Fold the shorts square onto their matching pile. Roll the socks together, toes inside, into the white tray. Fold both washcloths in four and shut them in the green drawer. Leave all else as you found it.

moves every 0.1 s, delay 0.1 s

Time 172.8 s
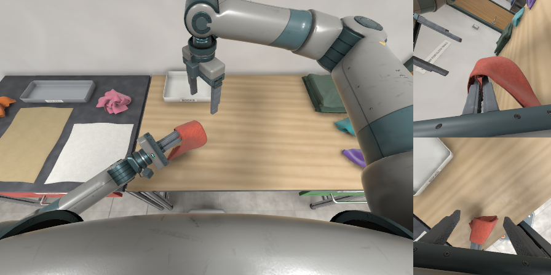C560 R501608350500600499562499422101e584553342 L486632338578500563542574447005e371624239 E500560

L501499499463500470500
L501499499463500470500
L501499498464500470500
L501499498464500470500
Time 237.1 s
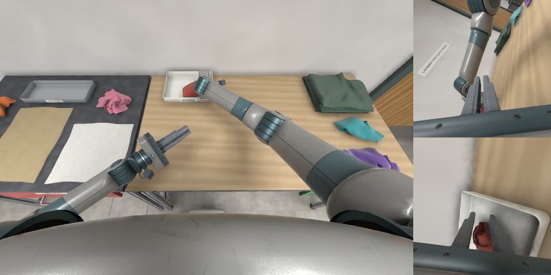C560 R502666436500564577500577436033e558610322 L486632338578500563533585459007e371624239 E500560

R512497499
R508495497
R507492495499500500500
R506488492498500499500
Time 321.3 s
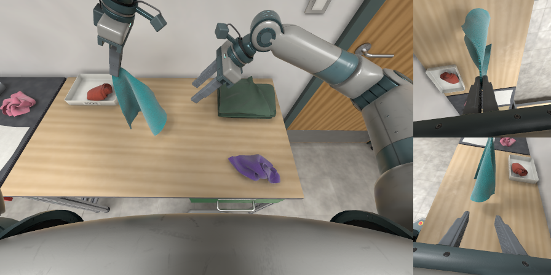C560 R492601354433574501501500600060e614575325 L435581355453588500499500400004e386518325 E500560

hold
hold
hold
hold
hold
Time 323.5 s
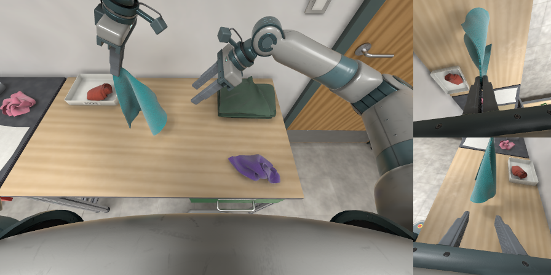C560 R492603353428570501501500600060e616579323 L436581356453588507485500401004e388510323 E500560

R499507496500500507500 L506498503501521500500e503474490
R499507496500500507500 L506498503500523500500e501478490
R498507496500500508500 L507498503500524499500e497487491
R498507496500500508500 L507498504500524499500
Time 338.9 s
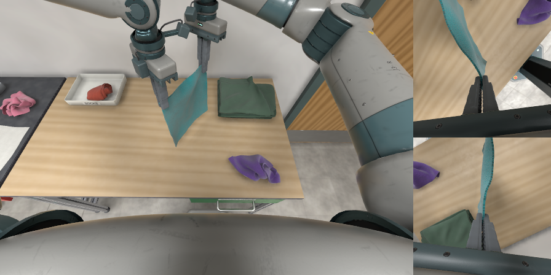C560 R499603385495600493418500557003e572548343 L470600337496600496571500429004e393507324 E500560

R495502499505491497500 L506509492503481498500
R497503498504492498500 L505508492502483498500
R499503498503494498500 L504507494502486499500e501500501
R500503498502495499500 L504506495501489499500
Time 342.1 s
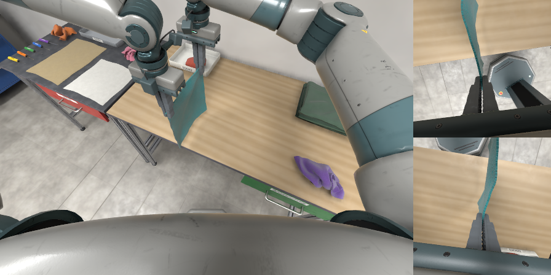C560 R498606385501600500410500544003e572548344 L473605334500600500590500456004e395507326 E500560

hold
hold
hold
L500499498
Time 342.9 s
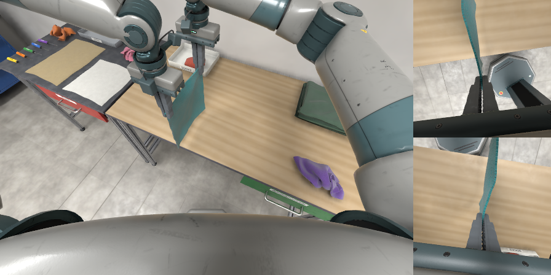C560 R497606385500600500410500544003e570548343 L472605334500600500590500456004e394507325 E500560

hold
hold
hold
hold
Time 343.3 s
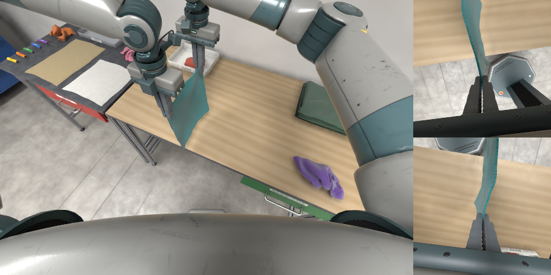C560 R497606385500600500410500544003e571548343 L472605334500600500590500456004e394507325 E500560

hold
hold
hold
hold
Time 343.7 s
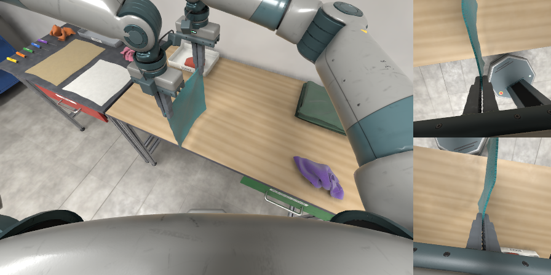C560 R497606385500600500410500544003e570548343 L472605334500600500590500456004e394507325 E500560

hold
hold
hold
hold
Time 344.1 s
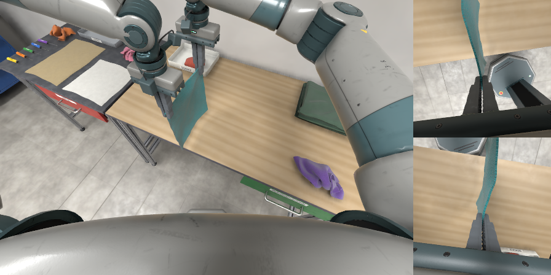C560 R497606385500600500410500544003e570548343 L472605334500600500590500456004e394507325 E500560

hold
hold
hold
hold
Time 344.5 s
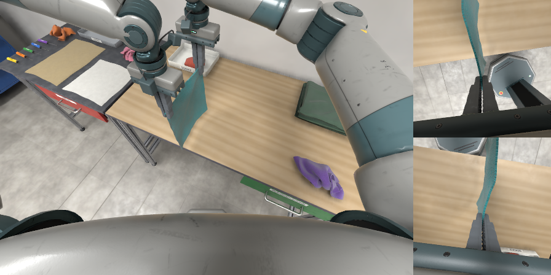C560 R497606385500600500410500544003e570548343 L472605334500600500590500456004e394507325 E500560

hold
hold
hold
hold
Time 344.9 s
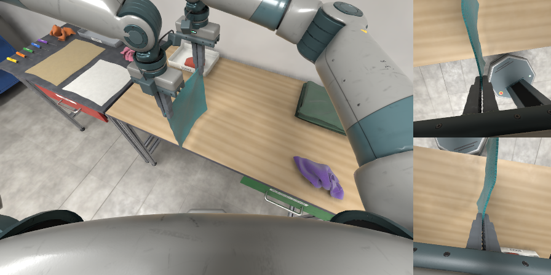C560 R497606385500600500410500544003e570548343 L472605334500600500590500456004e394507325 E500560

hold
hold
hold
hold
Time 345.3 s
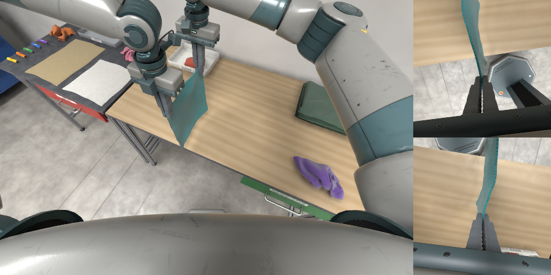C560 R497606385500600500410500544003e570548343 L472605334500600500590500456004e394507325 E500560

hold
hold
hold
R500501498 L500501498
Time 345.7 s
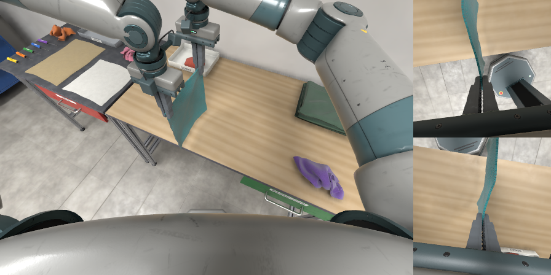C560 R497606385500600500410500544003e570548343 L472605334500600500590500456004e394507325 E500560

R500503498 L499503498
R499507497 L498507497
R498510497 L497510496
R496514496 L496514495
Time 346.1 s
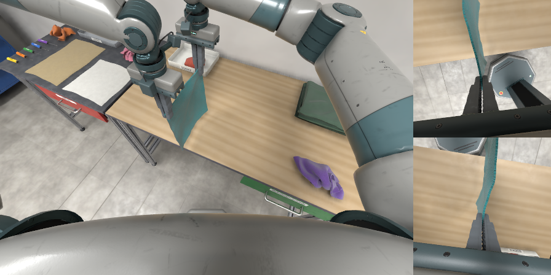C560 R496608384500600500410500544003e570549343 L471608333500600500590500456004e393509325 E500560

R496516496 L496516496500499500500
R495517497 L496517497
R495516499 L495517498
R494516501500499500500 L494517500500500499500
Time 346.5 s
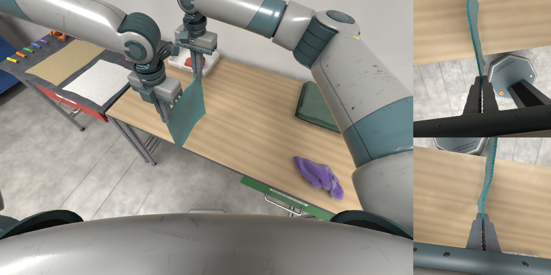C560 R495613384500600500410500544003e569553343 L470613332500600500590500457004e392513326 E500560

R491517502500499499500 L492517502
R488518504499499498500 L488517504499500497500
R485519506499500496500 L484518506498500496500
R482519508498500496500 L481520507498500496500e476519490
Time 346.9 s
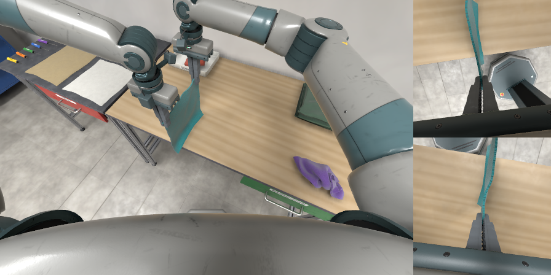C560 R491619385502600499410502543003e562556343 L466619334502600499590498457004e387518325 E500560

R481519508499500495500 L480520508498500496500e476518489
R482519508499500496500 L482519508499500496500e480517490
R483519507 L483519508
R485519506 L485518507
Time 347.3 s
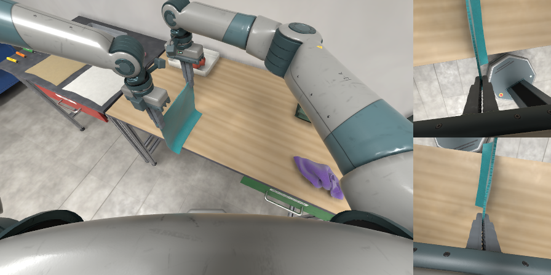C560 R485626388507600496410508543003e549558342 L460626337507600497590492457004e380524321 E500560

R486518506 L486519506
R487519506501500501500 L487520506501500501500
R487520506502499502500 L486521506501500502500
R487521505502500503500 L486521505501500503500
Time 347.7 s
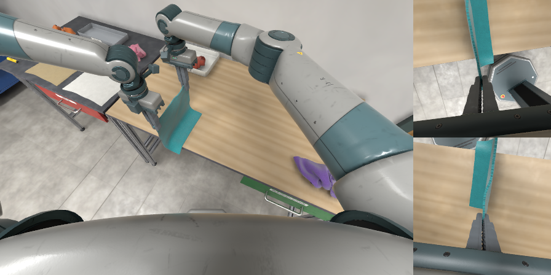C560 R479633391507600496410508543003e541561340 L455633339507600497590492457004e377529320 E500560

R487521505502500503500 L487520506502500503500
R488520505502500503500 L488520505502499504500
R489519504502500503500 L489519504
R490516504502499503500 L490516504502500503500e498519500
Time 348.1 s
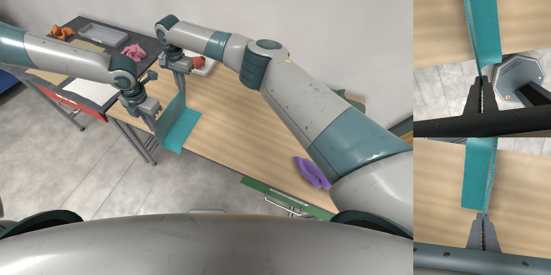C560 R475641393504600498410504543003e536565338 L450641342504600498590496457004e377533320 E500560

R492513503502500503500 L492513503502500503500e496519499
R494509502 L494510502
R497506501501500502500 L496507501501500502500
R499503500
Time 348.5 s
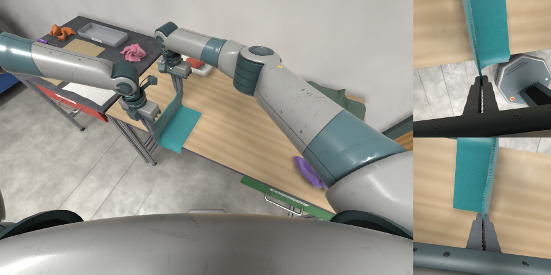C560 R472645394501600500410501543003e534567337 L447645343501600500590499457004e376538320 E500560

hold
hold
hold
hold
hold
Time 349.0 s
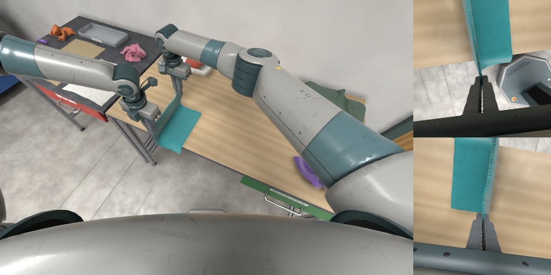C560 R471646395500600500410500543003e533568337 L447646343500600500590500457004e376538320 E500560

R502498498
hold
R502498498
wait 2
R502500498501500501500 L502501499500500501500
R504502498502500503500 L503503499501500503500
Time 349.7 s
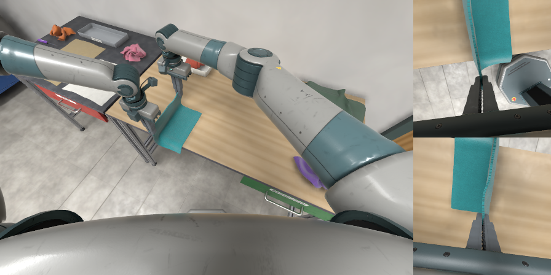C560 R471646395500600500410500543003e534568337 L447646343500600500590500457004e376538320 E500560

R507506499503500505500 L505506499502500506500
R509510500503499508500e529509505 L507509500504500508500
R510513500504499510500e537512504 L510512499505500510500
R511514499505500512500e543517503 L511514499506500511500
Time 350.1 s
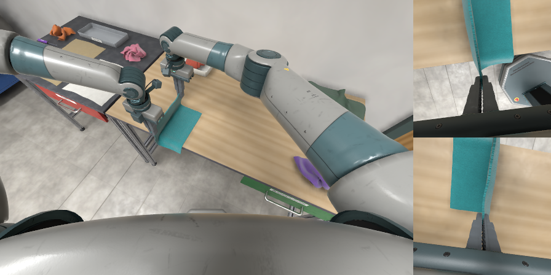C560 R473649395494600503410493543003e545571339 L448649343493600503590507457004e383539326 E500560

R511514498506500513500 L511514498506500512500
R511513497506500513500 L511514497506500512500
R511514496506500513500 L511513496506500512500
R511513495506500513500 L511514494506500513500
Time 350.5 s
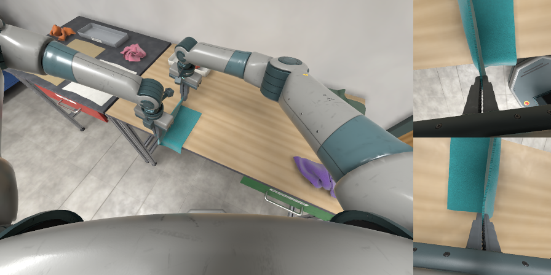C560 R476654395480598510412478542003e561578338 L452654343480598510588522458004e395543333 E500560

R512514493506500514500 L511514493506500514500e544523519
R513513493506500515500 L513514493507500514500e544531516
R515514493507500515500 L514514493507500514500e546535513
R515513493507500515500 L515514492507500514500e550532512
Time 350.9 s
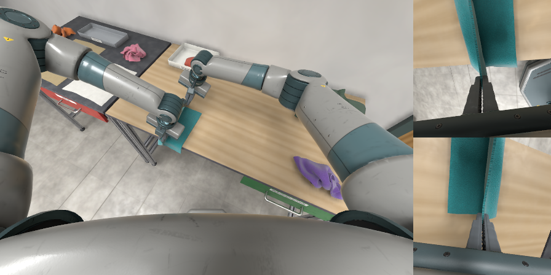C560 R480659393465592517417461540003e576586334 L455659341465592517583539460004e410552339 E500560

R514512492506500514500 L514512492507500514500e551524511
R513511492506500513500 L513511492506500513500
R512509493505500511500 L512509493505500511500
R511508493505500510500 L512509493505500510500
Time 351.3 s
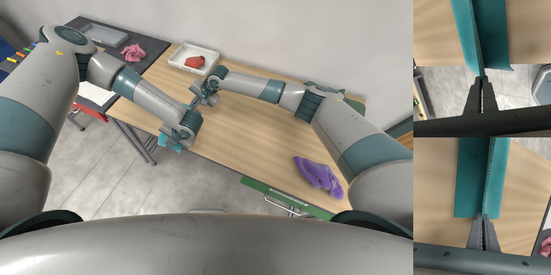C560 R484664391451584523424446536003e589594328 L460663339451584523576554464004e427560342 E500560

R511508493505500510500 L511508494505500510500
R512507494505500510500 L512508494505500510500
R512507494505500509500 L512507494504500509500
R511506494504500509500 L511506493504500508500
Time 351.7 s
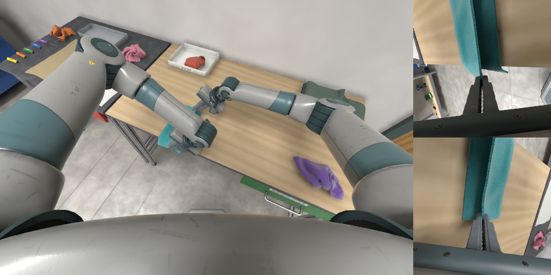C560 R489667389442576528431436533003e597599321 L464667337441576528569565468004e440567342 E500560

R509506494504500508500 L509505494503500507500e531512497
R508505495503500507500 L508504494503501506500e530505498
R506502496503500505500 L506503496502500505500
R504501497 L504502497502500503500
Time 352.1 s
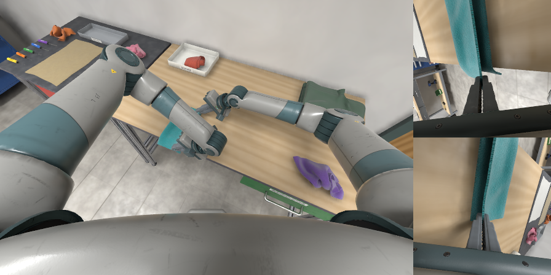C560 R492669387435570531437428530003e602603317 L467668335436570531563571470004e450570341 E500560

R502500498501500502500 L502501498
hold
L499499499500500500500
hold
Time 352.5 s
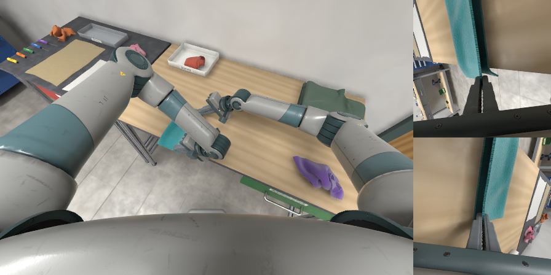C560 R493669387434568532439427529003e603604316 L468669335434568532562573471004e452571341 E500560

hold
hold
R499499499
R497499500 L498500499
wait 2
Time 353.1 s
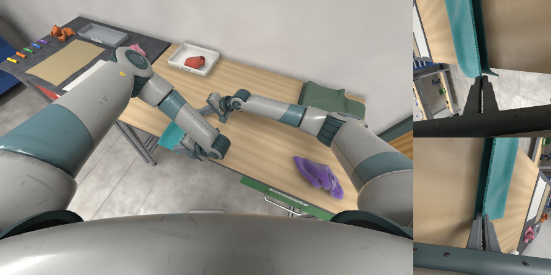C560 R492669387434568531439427529003e603604316 L467669335434568532562573471004e451571341 E500560

R499499499
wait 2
R500499499500500500510
R500499499500500500504 L500499499
R500498499 L500498499500500500506
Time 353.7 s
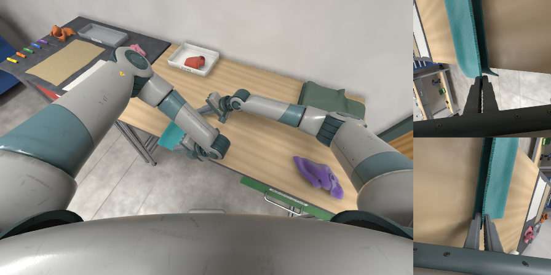C560 R492669387434568531439427529006e603604316 L467669335434568531562573471004e451571341 E500560

R500498498500500500505
R500497498500500500510 L501497499500500500509
R501497498 L501497498
R503496497 L503496497
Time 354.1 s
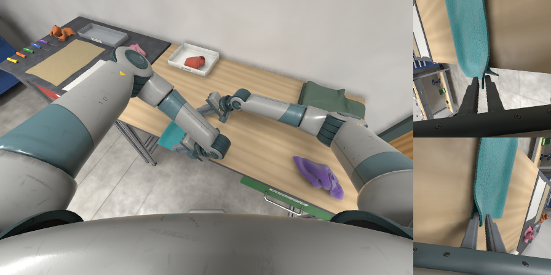C560 R493669387434568531439427530015e603603316 L468669335434568531562573471015e451570341 E500560

R505494496 L504494496
R507491495500500499504 L507491494500500500504
R510487493 L510488492500500499500
R514484492500500499500 L513485490
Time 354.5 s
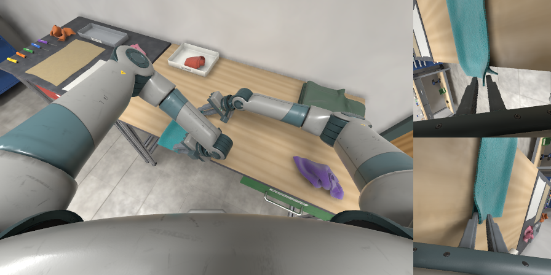C560 R495666386434569531438427530019e606602315 L470666333434569531562573471019e453569341 E500560

R516482491500500499500 L515484488499500498500
R516482491499500498503 L515483488
R516483491 L514484488
R513485492 L512486490500500499503
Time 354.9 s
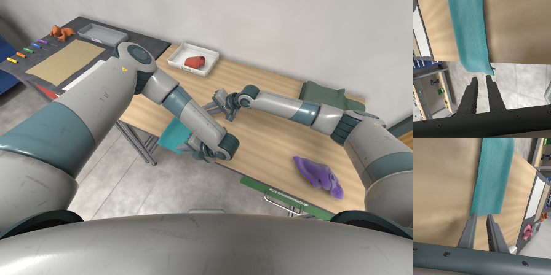C560 R501661383435570531437428530022e612599314 L475661330435570531563571470019e456567341 E500560

R510489493 L509489492
R506492496500500499500 L505492495
hold
hold
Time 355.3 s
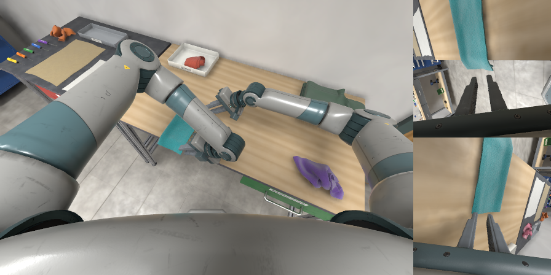C560 R504658382436570531437429530022e616597313 L478658328436570531564571470022e457566341 E500560

hold
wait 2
R501496497 L499498499499500499500
R503493496499501499504 L499496499
R507488494498502498500 L499492500499501497500
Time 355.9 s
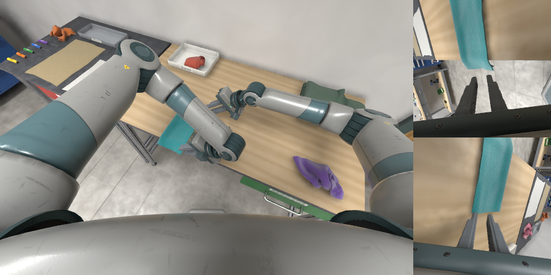C560 R504657381436571531436429531022e616596313 L478658328436571530564571469022e457566341 E500560

R510483492497503497504 L498489501499502496503e490486504
R515478490497504496500 L498486502498503495500e487481505
R518476488497505496505 L497484502498503494500
R521475486496506495500 L497481503497503493500
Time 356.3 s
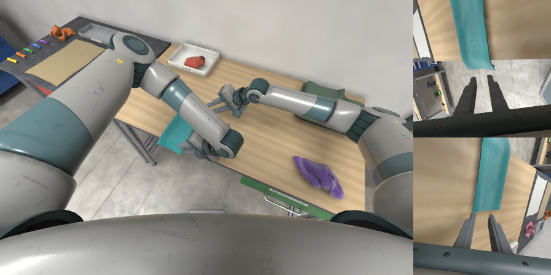C560 R509651379441574531435433536034e621592312 L478653329441575531567566466025e453560343 E500560

R523475485495507495504 L497480503497503493503
R524476484495508495500 L497480503497504493500
R526480483496508495505 L496480503497504492500
R527485482496508495500 L496480504497504492500
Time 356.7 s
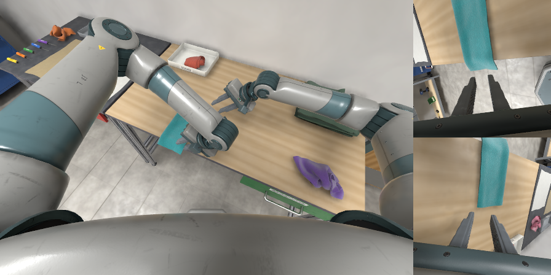C560 R516644374447579532435438544043e627587310 L477647330448580530570560461028e445553344 E500560

R528489481496509495505 L496481504497504492500
R530493479495510495500 L496484504497504493500
R533495476495511495506 L496486504497504493504
R538496472495513495500 L495487503497504493500
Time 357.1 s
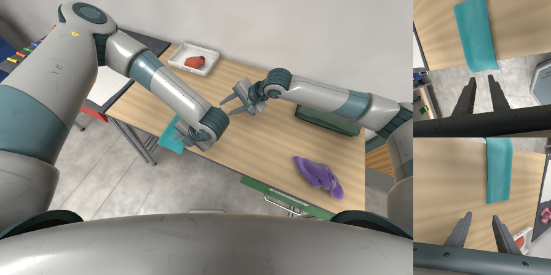C560 R527640368455583534437444554054e633584306 L476641332457585529573552456029e435546344 E500560

R541496469495514495507 L495488504496505492500
R545496465495516495500 L494488504496507492500
R547496463495517495507 L493488505495508492503
R550497460495518495500 L493488505495509492500
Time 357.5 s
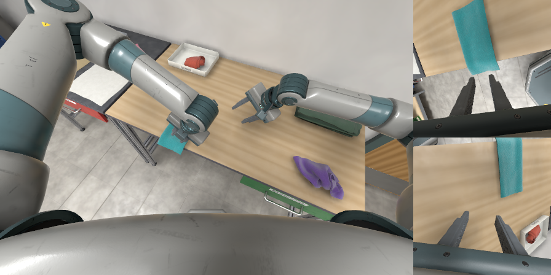C560 R541639357466587536445451567068e643581297 L474637333467590528574543449035e423542343 E500560

R551497459496519495507 L492488506495509491500
R553497457496519495500 L492488506495510491500
R554497456497520495507 L491488507495511490503
R554497456498520496500 L491488507495512490500e453488482
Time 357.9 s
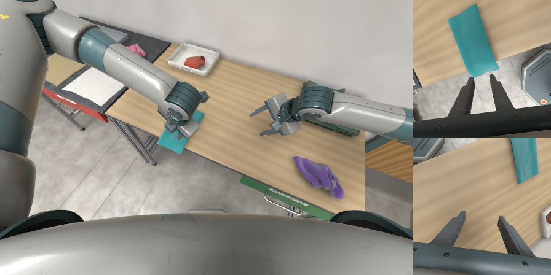C560 R561638342480590538461457582082e653576284 L472633336481595525571530436038e408537339 E500560

R546498462498517497500 L491489506495511491500e457488482
R529499476499511498500 L493492504497508493500
hold
R503500497
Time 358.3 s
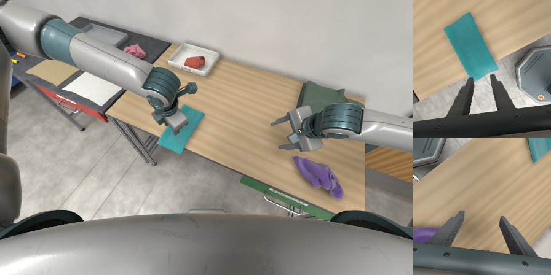C560 R573638333488591540473459587082e659572273 L470631338492597522566522428038e397534335 E500560

hold
hold
hold
hold
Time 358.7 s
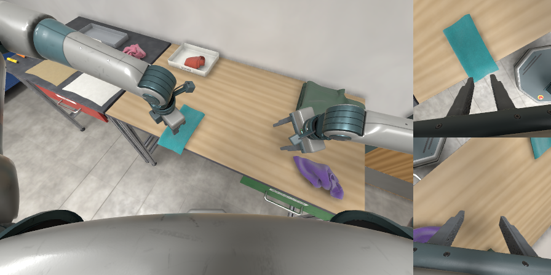C560 R574638332489591539474459587082e659572273 L470631338492597522566521428038e396534334 E500560

R499498499 L499499499
R499495499e499495503 L499495499e501496500
R499488500e499487503 L499488499e501488500
R499478499e499479503 L499479499e500480500
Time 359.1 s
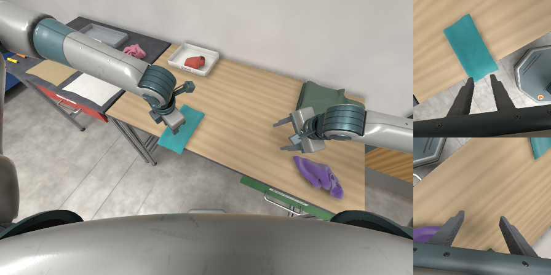C560 R574638332489591539474459587082e659570273 L470630338492597522566521428038e396533334 E500560

R499470499e499475502 L499471499e500474500
R499468498e499473502 L499468499e499471499
R499470499e499474502 L499469499e500472500
R499473499e499474502 L499473499e500474500
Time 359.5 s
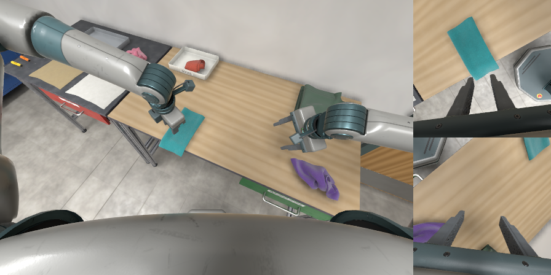C560 R574636332489591539474459587082e659569274 L470629338492597522566521428038e396532334 E500560

R499474499e499475502 L499474499e500476500
R499475499e499476501 L499476499e500477500
R499473499e499475501 L499474499e500476500
R499475499e499475501 L499475499e501476501
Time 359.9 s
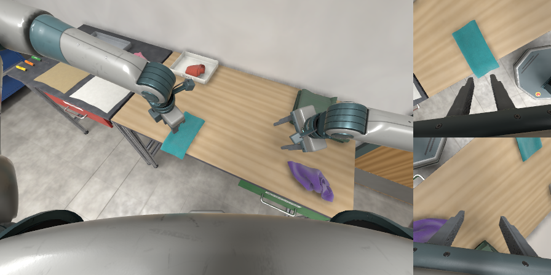C560 R573636332489591539474459587082e659569273 L470629338492597522566521428038e396532334 E500560

R499480499e499477501 L499480499e501479501
R499488499 L499488499
hold
hold
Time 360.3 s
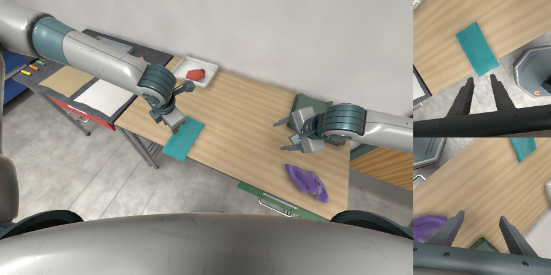C560 R574638332489591539474459587082e659571274 L470630338492597522566521428038e396534334 E500560

hold
R501503498
R502509496499501500505 L498499499500501499500
R505518494498503500500 L497500500499503498500
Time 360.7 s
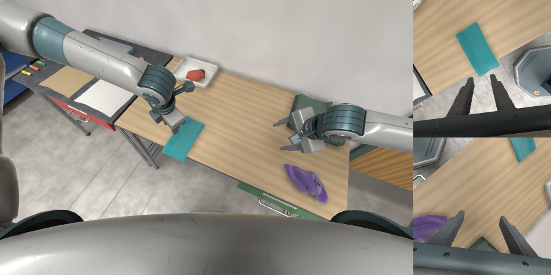C560 R574638332489591539474459587082e659571273 L470630338492597522566521428038e396534334 E500560

R507524494498504501508 L496500501499504498500
R510528492498505501500 L495501502499505497500
R512528490498505501504 L495501502499506496503
R516524487499507500500 L495501503498507495500
